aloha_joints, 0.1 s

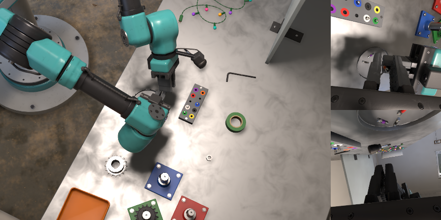R joints -3 73 40 40 81 73, 788 -48 85, -18 85 -50, -98 -20 1, 4. L joints -19 57 82 -14 16 44, 789 -19 117, 44 -38 -81, 18 -85 50, 18. Camera 1059 -487 1371, -17 30 -94, 80 59 4
[-0.328, 0.987, 1.428, -0.240, 0.274, 0.762, 0.19, -0.048, 1.273, 0.690, 0.700, 1.417, 1.266, 0.04]

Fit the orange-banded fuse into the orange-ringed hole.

[-0.328, 0.987, 1.428, -0.235, 0.275, 0.758, 0.00, -0.048, 1.273, 0.690, 0.700, 1.417, 1.266, 0.00]
